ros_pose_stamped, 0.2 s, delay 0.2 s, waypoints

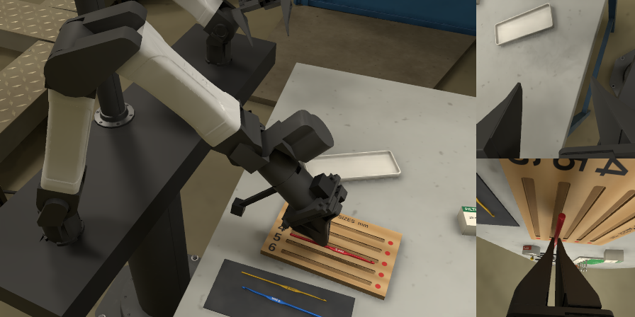R 475 -133 46, 73 2 -69, -3 100 0, 3. L 229 205 196, 50 -43 -75, -84 -45 -30, 75. Camera 563 -657 738, -30 65 -70, 90 43 0
right_pose: {position: {x: 0.4747, y: -0.1333, z: 0.0459}, orientation: {x: -0.012, y: 0.918, z: 0.005, w: 0.396}}
right_gripper: {position: 0.0033}
left_pose: {position: {x: 0.2291, y: 0.2049, z: 0.1963}, orientation: {x: 0.776, y: -0.524, z: 0.349, w: 0.039}}
left_gripper: {position: 0.0750}

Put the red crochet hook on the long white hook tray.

right_pose: {position: {x: 0.4699, y: -0.0752, z: 0.0956}, orientation: {x: -0.077, y: 0.912, z: 0.036, w: 0.401}}
right_gripper: {position: 0.0000}
